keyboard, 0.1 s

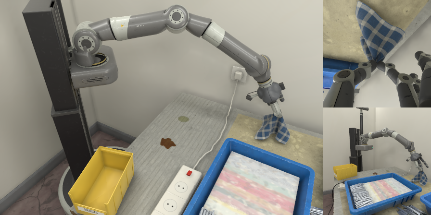R 552 715 912, 53 85 -8, 20 -3 98, 0, tips 0 -13 177, 30 94 176, 0 8 179, -30 94 176. Camera 861, 0 60 80, 100 0 0

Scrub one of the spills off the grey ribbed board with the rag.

> r10
